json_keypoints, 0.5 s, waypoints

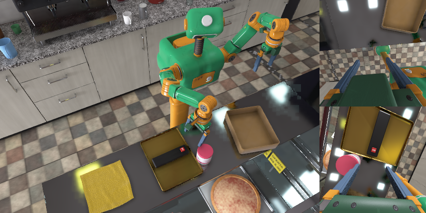R 413 -225 1242, -5 -14 -99, -97 -21 8, 80. L 271 236 1346, 0 0 -100, 0 -100 0, 80. Camera 854 -570 2183, -56 24 -80, 43 90 -3
{"right": {"points": [419.2, -207.8, 1360.5, 461.9, -214.6, 1238.0, 364.6, -235.6, 1245.9]}, "left": {"points": [270.8, 236.1, 1466.3, 270.8, 185.8, 1346.4, 270.8, 285.8, 1346.2]}}

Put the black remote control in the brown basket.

{"right": {"points": [428.4, -240.5, 1376.6, 477.6, -299.8, 1271.9, 377.7, -302.8, 1274.4]}, "left": {"points": [273.2, 233.5, 1466.5, 273.0, 183.4, 1346.5, 273.1, 283.4, 1346.4]}}
